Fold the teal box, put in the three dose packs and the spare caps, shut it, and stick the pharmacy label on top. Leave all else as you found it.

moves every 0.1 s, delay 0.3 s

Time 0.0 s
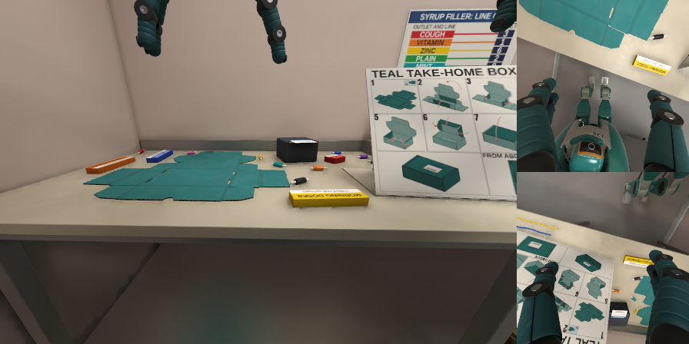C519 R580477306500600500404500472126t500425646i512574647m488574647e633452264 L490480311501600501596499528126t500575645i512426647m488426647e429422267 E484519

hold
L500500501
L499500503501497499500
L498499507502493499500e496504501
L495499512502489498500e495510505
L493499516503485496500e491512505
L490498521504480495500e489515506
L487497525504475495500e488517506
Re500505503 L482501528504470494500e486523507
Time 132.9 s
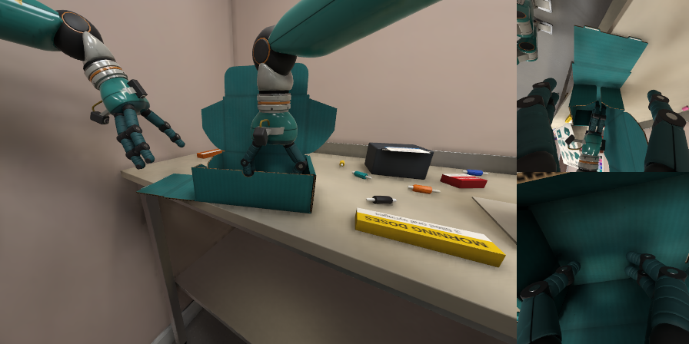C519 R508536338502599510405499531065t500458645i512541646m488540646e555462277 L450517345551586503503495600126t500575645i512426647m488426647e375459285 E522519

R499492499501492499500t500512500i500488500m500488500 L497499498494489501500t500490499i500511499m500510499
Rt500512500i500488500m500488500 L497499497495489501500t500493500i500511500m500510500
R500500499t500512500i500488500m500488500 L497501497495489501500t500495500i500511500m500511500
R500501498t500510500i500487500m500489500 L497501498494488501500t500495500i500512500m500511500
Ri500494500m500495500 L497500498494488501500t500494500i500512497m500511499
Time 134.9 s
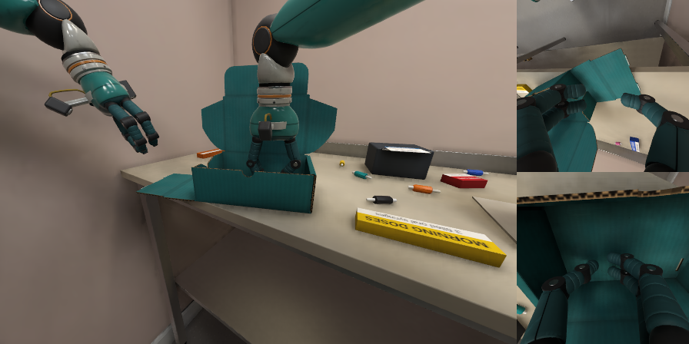C519 R508534335502599511402500520012t500485646i512514647m488514646e558460276 L444517340543590505433529568044t500532630i512470630m488471630e374448280 E522519

R500500499 L497501497494489500500i500499500
L497502497494489501500
R500502500 L497503497494489501500
R500504500 L497504497494489501500
R500505500 L498508497495490501500
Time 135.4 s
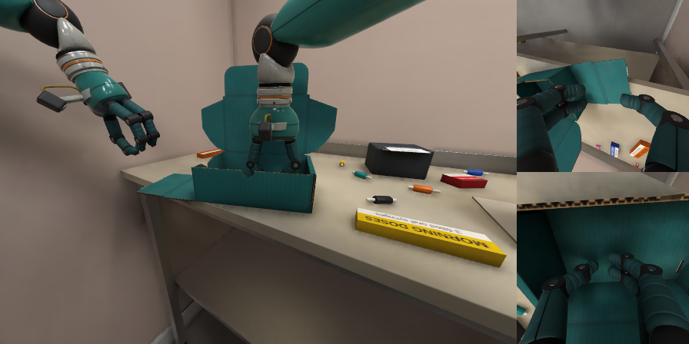C519 R508534334502599511402500520012t500485646i512514647m488514646e558460276 L442518339541591504420534549044t500531629i512470631m488470631e374446278 E522519

R500505500 L499513497496492501500
R500505500 L499516497497493500500
R500504500 L499516497497494500500
Ri500501500 L500511498498496500500
hold
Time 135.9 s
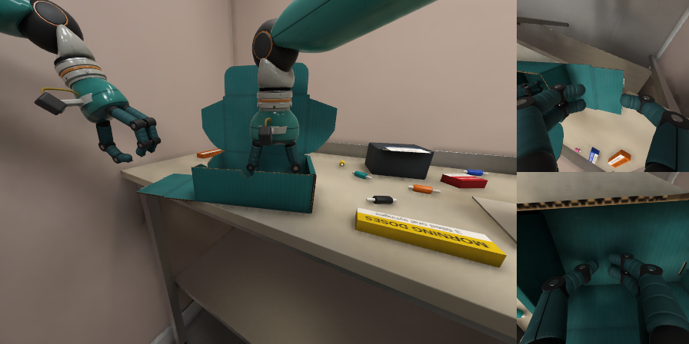C519 R508536334502599511402500520012t500485646i512514647m488514646e558461276 L441522337539592502412537529044t500531629i512470631m488470631e374447279 E522519

Ri500502501
hold
Rt500499500 L500502500
Ri500502502 L500513500
L500525500
L501530500
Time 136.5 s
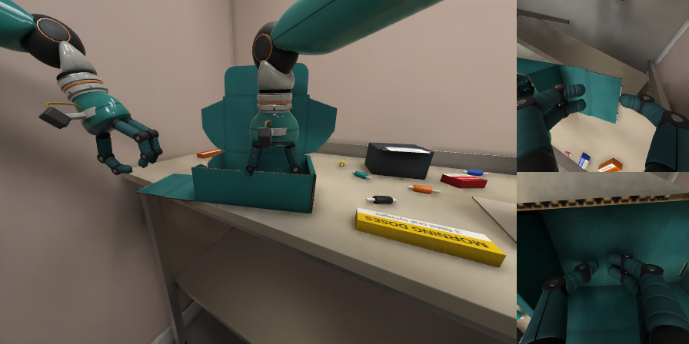C519 R508536334502599511402500521011t500485645i512513646m488514646e558462276 L441526336539592502410538522044t500531629i512470631m488470631e374448279 E522519

Ri500503502 L501529499
L502522499
L506513499
Ri500504502 L512505498
L516500497
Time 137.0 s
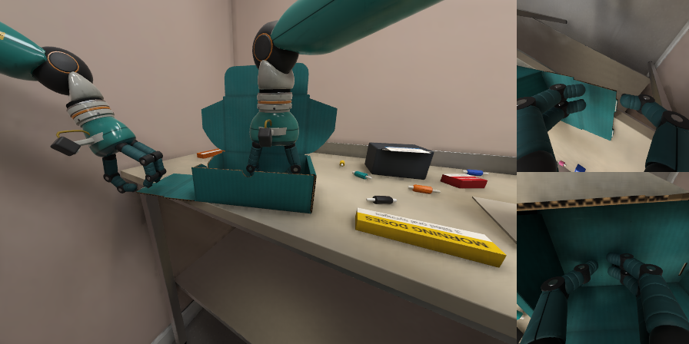C519 R507536334502599511402500521012t500484645i512513646m488514646e558462276 L441537336539592502410538523044t500531629i512470631m488470631e373456282 E522519

Ri500504502 L514495498500500501500
L509489499
L505486499
Ri500505502 L506486499
L512486500501500500500
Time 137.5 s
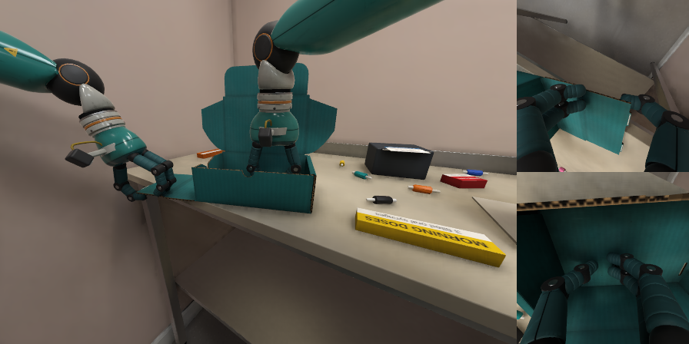C519 R508536334502599511402500521012t500484645i512513646m488514646e558462276 L447541335539592502410537522044t500531629i512470630m488470631e374462284 E522519

L518486501502500501500
L521484502502500499500
Ri500505502 L521483502501500496500
L518480503500501494500
Ri500506502 L516478503499501493500t500498500
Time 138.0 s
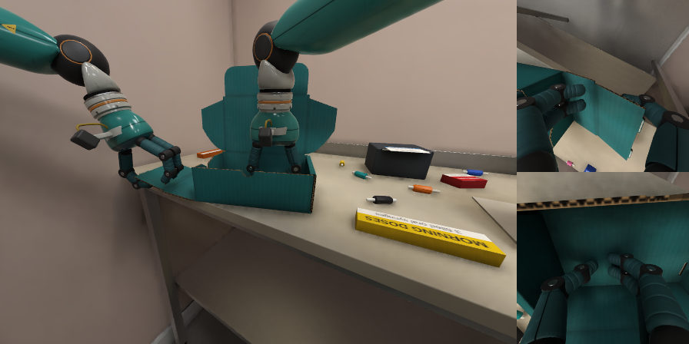C519 R508536334502599511402500520012t500484645i512513646m488514646e558462276 L452533334538592504410536523044t500532629i512470631m488470631e375461285 E522519

L516478503499501494500
L518479502
Ri500507503 L521481502500500500500t500498500
L524484502501500502500
L525488501501500503500t500498500
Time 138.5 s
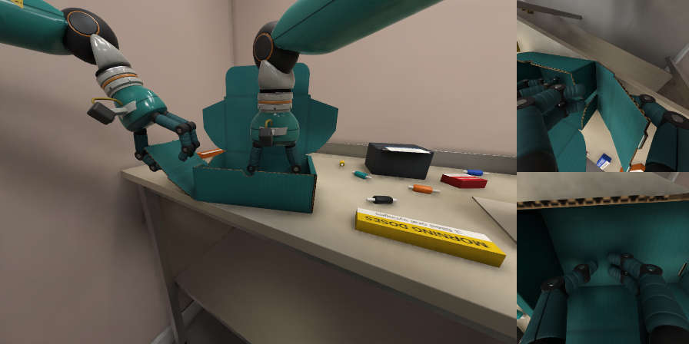C519 R508536335502599511402500521012t500484645i512513646m488514646e558462276 L462522335547588503414545524045t500532630i512470631m488470631e376462288 E522519

Ri500507503 L526490501500500501500
L526491501499500496500e515508515
Ri500508503 L525494501498501491500
L520502501498501491500
L513511501
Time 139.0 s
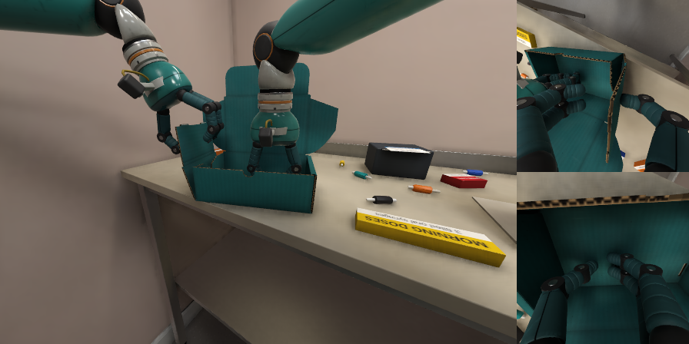C519 R508536335502599511402500521012t500484645i512513646m488514646e558462276 L475514336545589504413543524043t500531630i512470631m488470631e383469297 E522519

L510517501501500503500
L506517501502499509500t500501501
L493500501501500503500
L477481501500501494500t500504503i500502499
R499504499i500508502 L462474504500501489500
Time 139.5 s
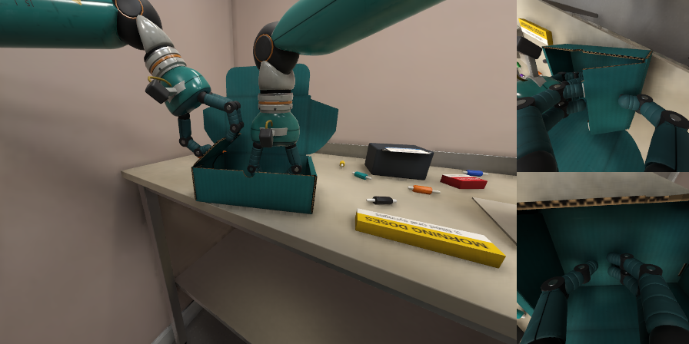C519 R508536335502599511402500521012t500484645i512513647m488514646e558462276 L484515336552586502417550524042t500528627i512468631m488470631e388474301 E522519

L455478509500502489500t500501500i500501500
Ri500509503 L451486513500502490500
L449493514500502491500
L449502514501502492500
L452510513501501494500
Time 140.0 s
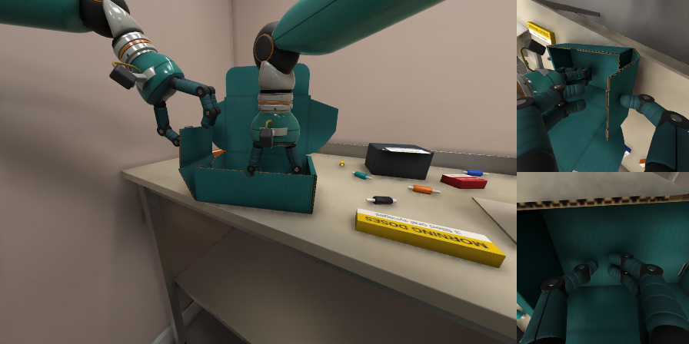C519 R508536335502599511402500521012t500484645i512514646m488514646e559462276 L471508338558581502421556526044t500531630i512470630m488470631e378464290 E522519

L467525507501501495500
L486538500500501495500
L504540495499501495500
L518532493500501497500
L527517493
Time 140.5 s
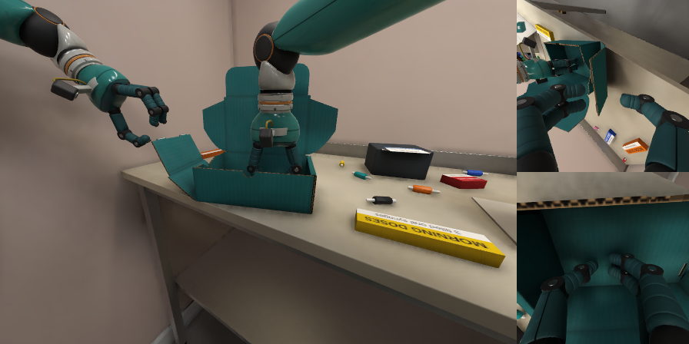C519 R508536335502599511402500521013t500484645i512514646m488514646e558462276 L447509344568573502429565528044t500531630i512470630m488470631e374449279 E522519

L532504493500500500500
L531496494
L528494495
L525494496
L524494496
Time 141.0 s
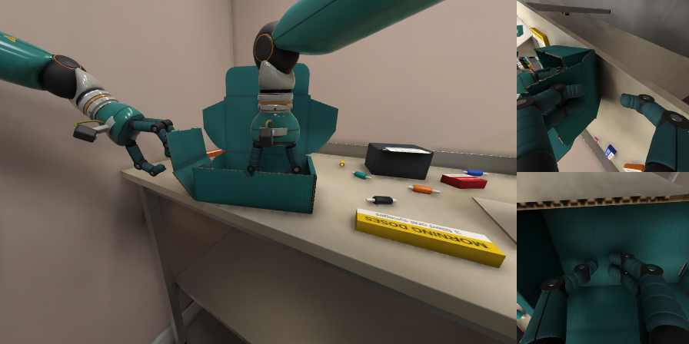C519 R508536334502599511402500521013t500484645i512514646m488514646e558462276 L454524341572569500434569529044t500531630i512470630m488470631e372462282 E522519

L524496495
L524499495500499502500i500499500
L521503496501498508500
L516506498503497514500i500498501
L510509499503497519500
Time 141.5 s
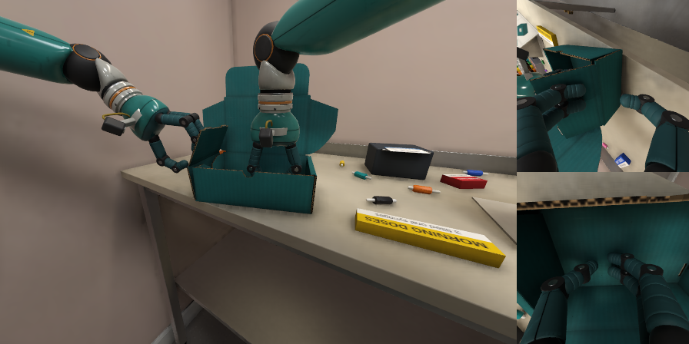C519 R508536334502599511402500521013t500484645i512514646m488514646e558462276 L470521338572569500434569529044t500531630i512471630m488470631e375466287 E522519

L505511501503496522500
L503512502504495523500i500497503
L502512502504495523500
L501511502504495523500
L500511502504495524500
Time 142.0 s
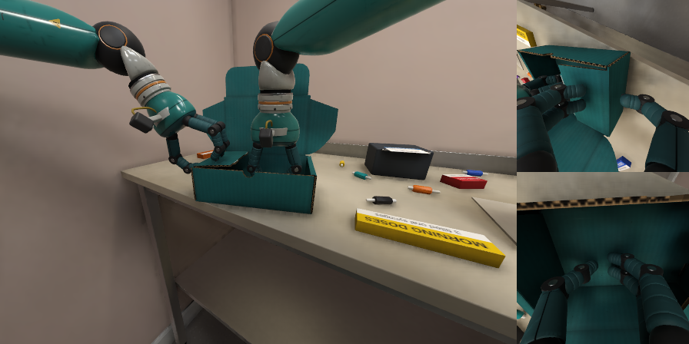C519 R508536335502599511402500521013t500484645i512514646m488514646e558462276 L477524337551586507417548527044t500531630i512471630m488470631e382469296 E522519

Ri500509504 L500511502503496523500
L500509502503496521500i500501500
L499506501502497514500i500502500
hold
Ri500509503 Li500502500
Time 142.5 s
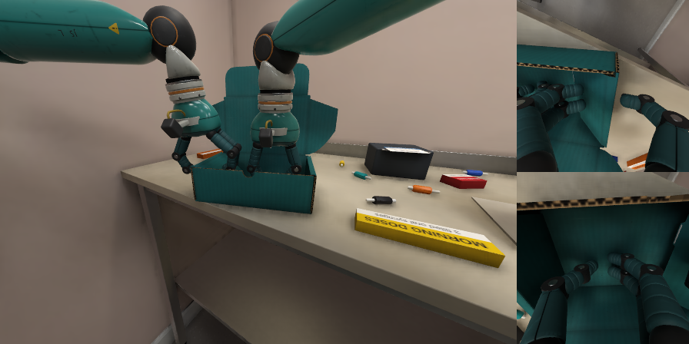C519 R508536335502599511402500521013t500484645i512514646m488514646e558462276 L477530338515598516403511522045t500531630i512468632m488470631e398474309 E522519

Li500503500
Li500503499
Lt500495500i500500501m500504500
L499503501500501499500t500494500i500499500m500505500
L498505501m500505500
L497507501500500499500t500497500m500499500
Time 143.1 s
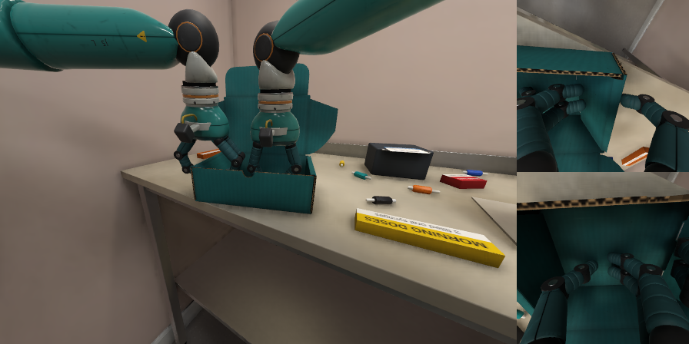C519 R508536334502599511402500521013t500484645i512514647m488514646e558462276 L476532338499598518402495519045t500531630i512468632m488470631e404476312 E522519

L497509500t500498500m500498500
Ri500510502 L497510501
L497509501t500502500i500501500m500502500
L498506501t500500499i500503500m500505499
L498504501
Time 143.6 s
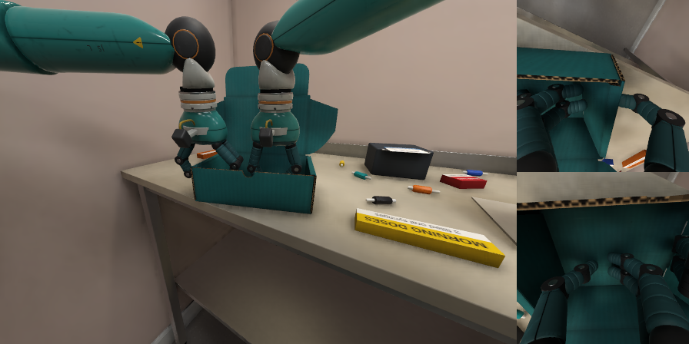C519 R508536335502599511402500521013t500484645i512514647m488514646e558462276 L476534338500598518402497519039t500525630i512467632m488471631e402477311 E522519

Ri500507503 Li500502499
hold
Lt500499499i500501498m500503499
Ri500506503 Li500501499
hold
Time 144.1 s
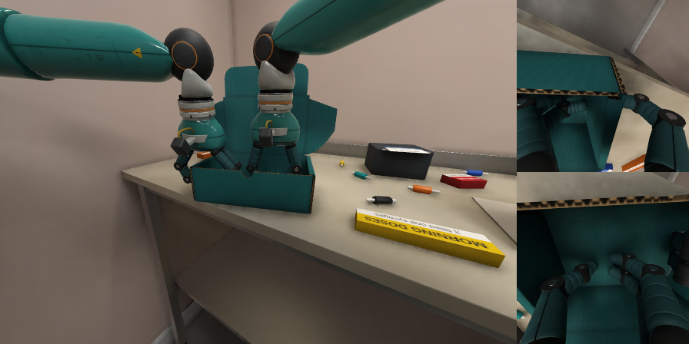C519 R508536334502599511402500521014t500484645i512516647m488514646e558462276 L475537338500598518402497519037t500525629i512470631m488473630e402478311 E522519

Lm500503500
Ri500505502
Li500501500
Ri500504502 Lm500503500
Lt500499500
Lm500504499
Ri500504502
Ri500503502 Li500501500
hold
hold
hold
Ri500503501
Ri500502501
hold
hold
hold
hold
Ri500501501
hold
hold
hold
Ri500501501
hold
Ri500500501
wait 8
Ri500499500
hold
hold
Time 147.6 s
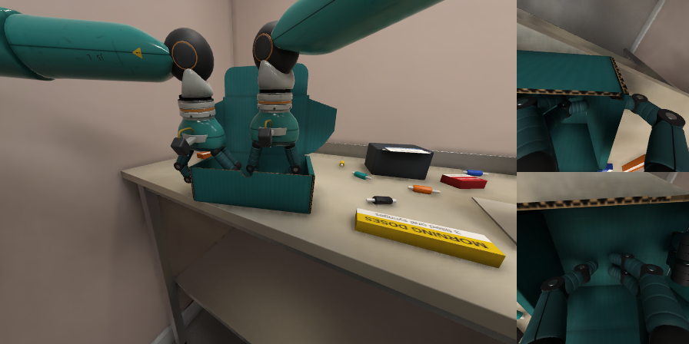C519 R507536335502599511402499521013t500484645i512515647m488514646e558462276 L475537338500598518402497519033t500523628i512472630m488474630e402478311 E522519

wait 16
Ri500498500 L499501500499500499500
L498500501499501497500
L497499501499501496500t500499500
L496499501499500495500i500501500m500504499e489493494
Ri500498501 L496499501499500495500t500498500m500505499
L496499501499501495500i500502499m500506498
L496499501499501495500t500498499i500503499m500507498
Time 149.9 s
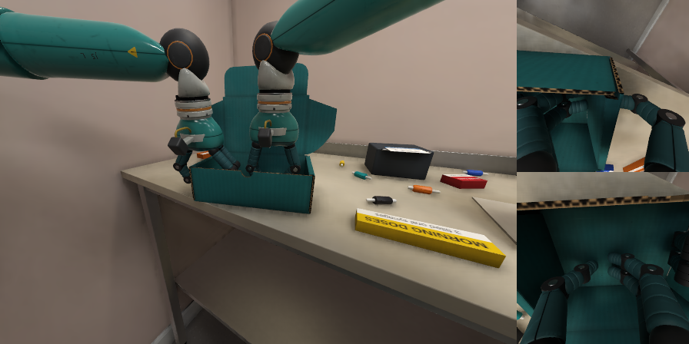C519 R507536334501599511402499521013t500484645i512514646m488514646e558462276 L475537338503599517402500520033t500523628i512472630m488474630e400477309 E522519

L496499501499501495500t500498499i500504499
L496500501500501495500t500497499i500504499m500508498
L495500502499501495500i500504498m500508497
Ri500498499 L496499502499500496500t500497499i500505498m500508497
Lt500497499i500505499m500508497
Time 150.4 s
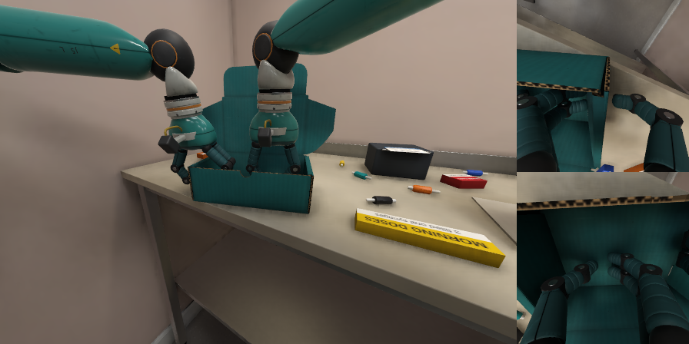C519 R507536334501599511402499521013t500484645i512514647m488514646e558462276 L474536338512598515403509521030t500521628i512473630m488474631e395475306 E522519

L498500501500500499500t500497499i500505499m500509497
Lt500497499i500505499m500508497
Lt500496499i500505499m500509497
Lt500495499i500506499
Lt500495498i500506498m500510496
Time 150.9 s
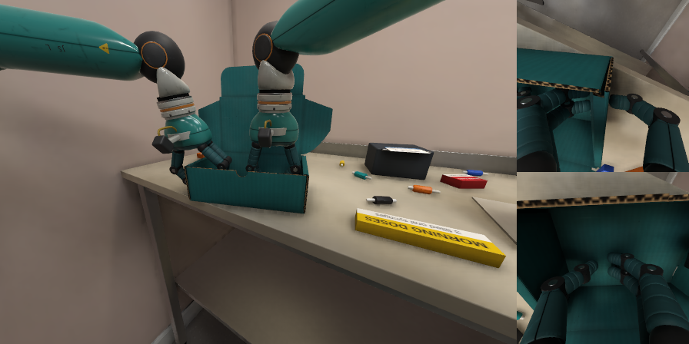C519 R507536334501599511402499521012t500484645i512514646m488514646e558462276 L473536339519597514404515522022t500516626i512477629m488478630e392474304 E522519

L498500501500500499500t500494498i500507498m500511496
L498501501500500498500t500493497i500508497m500512495
Ri500499501 L499501501499500497500i500509497m500513495
Lt500492496m500513494
L499500501500500499500i500510496m500514494
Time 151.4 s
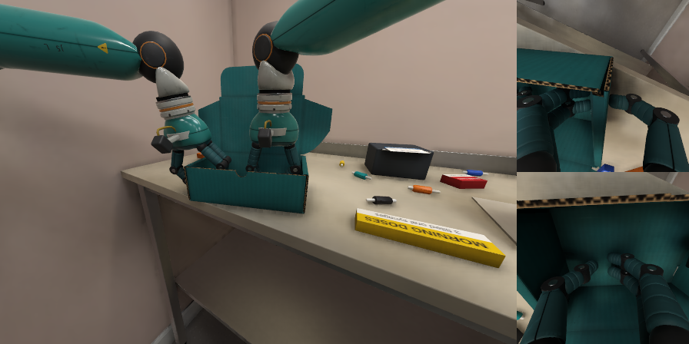C519 R507536334502599511402499521012t500484645i512514646m488514646e558462276 L473536339519597514404516523020t500515627i512478630m488478631e391474304 E522519

Lt500491496
Ri500500501 Lt500490495i500509496m500514494
hold
Lt500489494i500509496
hold
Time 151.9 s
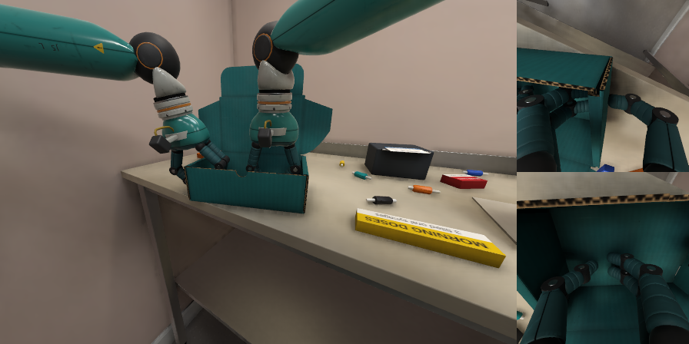C519 R507536334502599511402499521012t500484645i512514646m488514646e558462276 L472536339522597513404518523017t500514627i512480629m488481631e391474303 E522519

Li500509497m500513494
Ri500501501
hold
Lt500488494i500508497m500512494
hold
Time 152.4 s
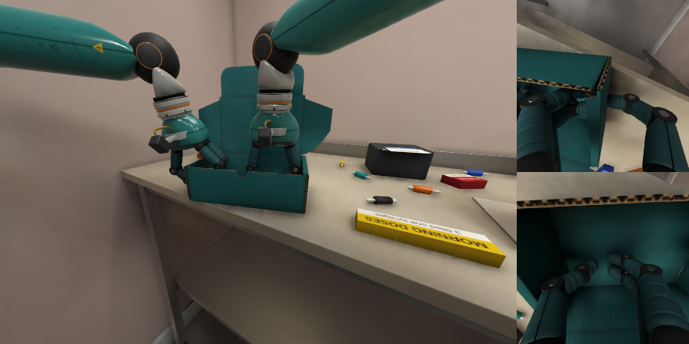C519 R507536334502599511402499521012t500484645i512514647m488514646e558462276 L472536339522597513404518523013t500513627i512482629m488483630e390474303 E522519

hold
Ri500503501 L501500500t500490494i500507497m500511495
R500502500t500503500i500499501m500497500 Lt500491495m500510496
R500492501t500505500i500497501m500496500e497493500 L501500500501500498500t500494497i500504498m500508497
R499480503i500497501m500496500e496487499 L500501500501500496500t500495498i500502499m500507497
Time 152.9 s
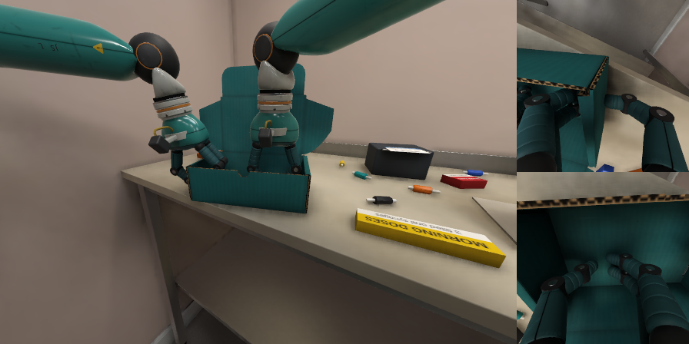C519 R508536334502599511402500521011t500484645i512512646m488514646e558462276 L472536339522597513404518523006t500510626i512486628m488487629e390474303 E522519

R498471506500500501500t500505500i500495500m500496500e496485499 L499501500502500496500t500496499m500505498
R495471505500500502500t500505500i500494500m500496500 L500501500502500496500t500497499i500501500
R491472507502499506500t500505500m500495500 L500502500502500496500t500498499i500501500m500504498
R485474508505499510500m500495500 L500502500502500496500
R481478509505499511500t500502499i500498499m500499499 L500502500502500496500
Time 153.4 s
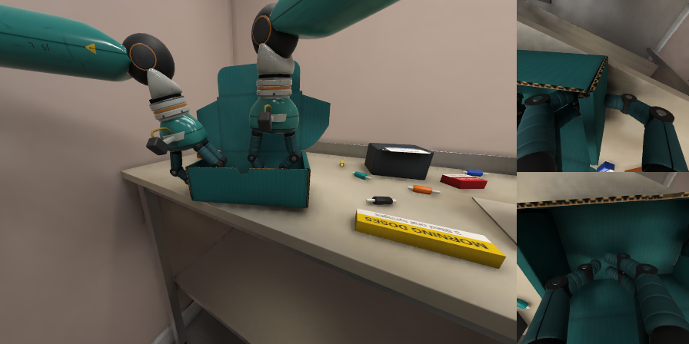C519 R507531335502599511402500520004t500489645i512509647m488511646e557458276 L472536339525596514405521523006t500510627i512486629m488487630e389473301 E522519

R477481510505498511500t500505498i500495498m500497499 L500502500502500496500t500499500i500501500m500504498
R473487511505498511500t500507497i500494497m500496498 L500502500501500497500
R472493511505499510500
R472498511504500509500t500502499i500498499m500499500e485505502
R472500510503499507500 Li500501499
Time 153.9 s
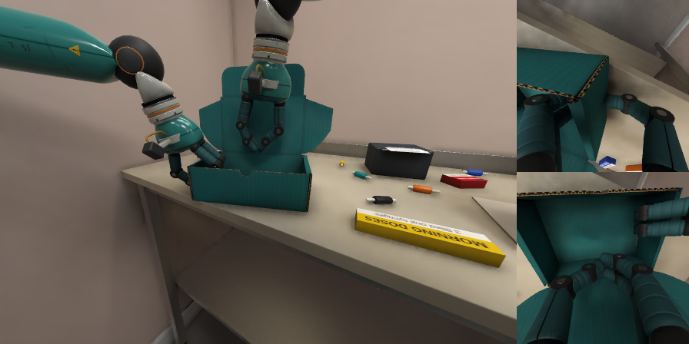C519 R498516340485597517403482518000t500494645i512504647m488506646e558454275 L473536339532593519407528525007t500510627i512485629m488486631e385472299 E522519

R475502508502499504500
R479505506501500502500
R481505505
R483505504
R489504502
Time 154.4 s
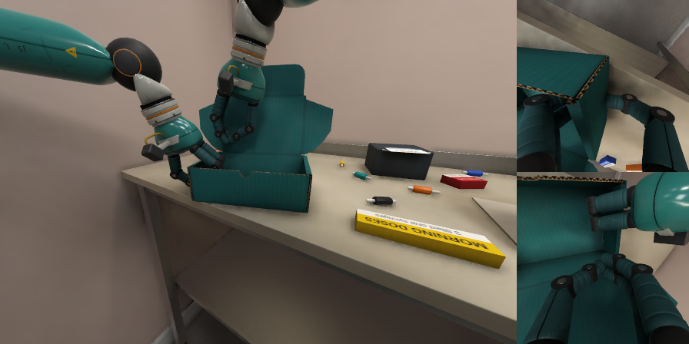C519 R483514346471593523407468515000t500495645i512504646m488505646e549458276 L473536339533592519407528525008t500510627i512485629m488486631e385472299 E522519

hold
hold
hold
R500500501
hold
